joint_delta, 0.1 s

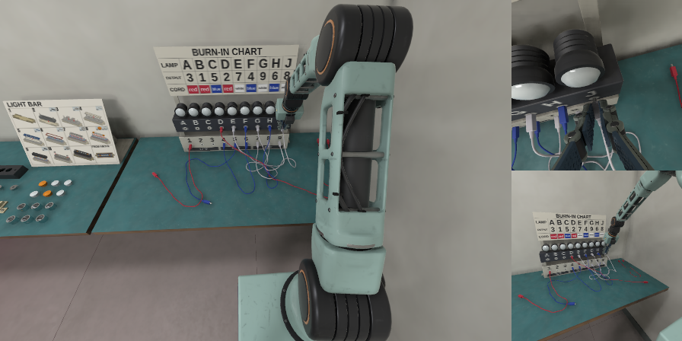R joints 6 38 3 93 -1 21 -2, 700 -38 170, 49 -1 -87, -2 -100 0, 11. Torso joints 356. Camera -5 130 708, 64 -4 -77, -6 -100 0

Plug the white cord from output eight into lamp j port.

R499510500484500502500495
